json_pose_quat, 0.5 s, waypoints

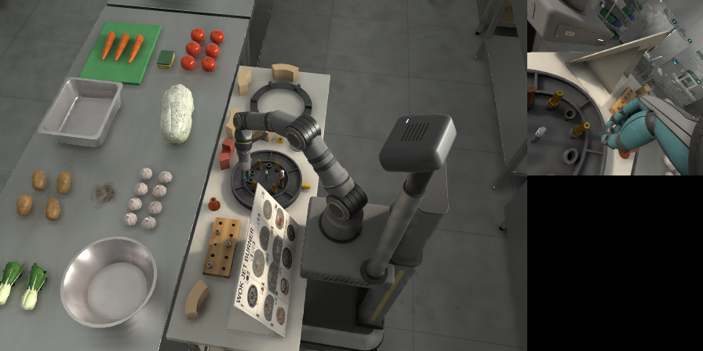R 419 -161 117, 0 1 -100, -9 100 1, 9, tips 13 26 105, 18 48 106, 3 48 105. Base. Camera 181 781 1560, 10 -55 -83, -99 -16 -1
{"arm": {"position": [0.419, -0.161, 0.117], "rotation": [0.001, -0.047, 0.999, 0.003], "gripper": 0.009, "thumb": [0.013, 0.026, 0.105], "index": [0.018, 0.048, 0.106], "middle": [0.003, 0.048, 0.105]}, "base": [0.000, 0.000, 0.000]}

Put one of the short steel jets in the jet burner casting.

{"arm": {"position": [0.355, -0.275, 0.095], "rotation": [0.000, 0.142, 0.990, 0.002], "gripper": 0.000, "thumb": [0.014, 0.034, 0.103], "index": [0.017, 0.042, 0.104], "middle": [0.003, 0.046, 0.104]}, "base": [0.000, -0.001, -0.001]}
